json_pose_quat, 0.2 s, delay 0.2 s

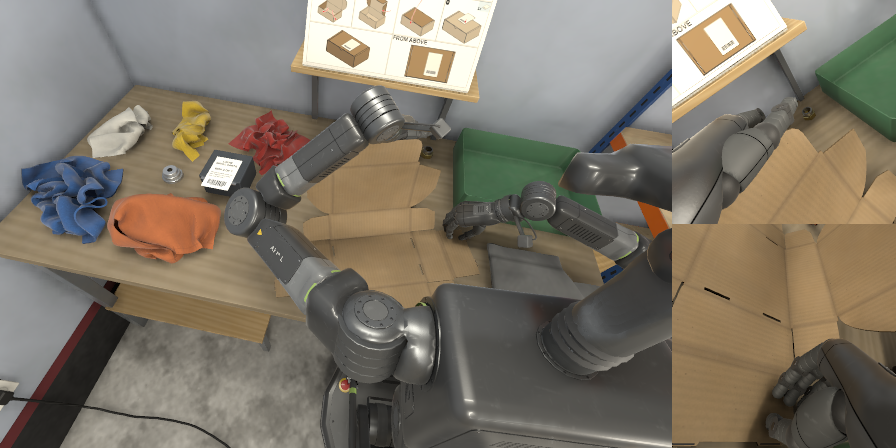R 426 -48 18, 4 2 -100, 15 99 3, 15, tips 15 32 124, 21 62 125, 4 62 125, -12 63 122, -28 65 110. L 476 162 240, 5 -22 -98, -96 26 -11, 0, tips 64 -96 80, 23 -82 105, 5 -84 111, -13 -79 106, -31 -69 91. Base. Camera -66 286 734, 56 1 -83, 11 -99 6
{"right": {"position": [0.426, -0.048, 0.018], "rotation": [0.021, 0.073, 0.997, 0.014], "gripper": 0.015, "thumb": [0.015, 0.032, 0.124], "index": [0.021, 0.062, 0.125], "middle": [0.004, 0.062, 0.125], "ring": [-0.012, 0.063, 0.122], "little": [-0.028, 0.065, 0.110]}, "left": {"position": [0.476, 0.162, 0.240], "rotation": [0.046, 0.598, -0.793, 0.101], "gripper": 0.000, "thumb": [0.064, -0.096, 0.080], "index": [0.023, -0.082, 0.105], "middle": [0.005, -0.084, 0.111], "ring": [-0.013, -0.079, 0.106], "little": [-0.031, -0.069, 0.091]}, "base": [0.000, 0.000, 0.000]}

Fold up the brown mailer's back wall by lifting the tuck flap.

{"right": {"position": [0.426, -0.048, 0.014], "rotation": [0.021, 0.073, 0.997, 0.015], "gripper": 0.017, "thumb": [0.015, 0.029, 0.125], "index": [0.021, 0.062, 0.126], "middle": [0.004, 0.062, 0.126], "ring": [-0.012, 0.062, 0.122]}, "left": {"position": [0.390, 0.153, 0.260], "rotation": [0.105, 0.474, -0.870, 0.090], "index": [0.023, -0.080, 0.104]}}
